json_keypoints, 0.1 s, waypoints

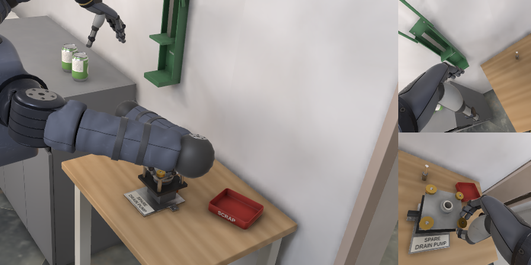R 455 -175 135, 0 1 -100, 86 -51 0, 28, tips 14 25 124, 24 68 125, 6 68 125, -10 40 66, -21 39 60. L 479 181 403, 0 0 -100, -100 0 0, 96, tips 15 12 123, 21 -106 124, 4 -106 125, -13 -107 122, -28 -104 102. Camera -303 -1082 958, 61 62 -50, 76 -64 12
{"right": {"points": [454.4, -176.0, 255.1, 434.1, -162.5, 135.2, 475.5, -186.8, 135.0], "thumb": [14.4, 25.1, 123.9], "index": [23.8, 68.2, 125.1], "middle": [6.4, 68.0, 125.4], "ring": [-10.0, 40.1, 66.0], "little": [-21.1, 39.3, 59.5]}, "left": {"points": [478.8, 181.3, 522.8, 420.6, 181.3, 402.9, 536.6, 181.4, 402.7], "thumb": [15.1, 12.0, 123.1], "index": [21.1, -105.7, 124.2], "middle": [4.0, -106.2, 125.3], "ring": [-12.5, -106.9, 121.5], "little": [-28.1, -104.4, 102.2]}}

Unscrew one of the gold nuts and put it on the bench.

{"right": {"points": [454.3, -174.9, 254.2, 444.6, -151.9, 134.4, 462.9, -196.6, 134.0], "thumb": [14.1, 25.6, 123.9], "index": [23.8, 67.7, 125.8], "middle": [6.3, 67.6, 125.3], "ring": [-10.0, 40.1, 65.5], "little": [-21.5, 39.5, 59.0]}, "left": {"points": [478.9, 180.7, 523.4, 420.8, 180.7, 403.5, 536.8, 180.7, 403.4]}}
